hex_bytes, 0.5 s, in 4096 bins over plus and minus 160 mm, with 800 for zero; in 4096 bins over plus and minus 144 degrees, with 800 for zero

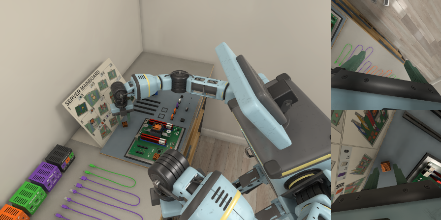R -220 900 854, 0 100 0, 94 0 34, 40. L 10 648 269, 0 100 0, 18 0 -98, 110. Base. Camera 947, 0 69 72, 100 0 0

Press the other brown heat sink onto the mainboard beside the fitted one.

7FF80087E800800800A38800800800800800800000800800800
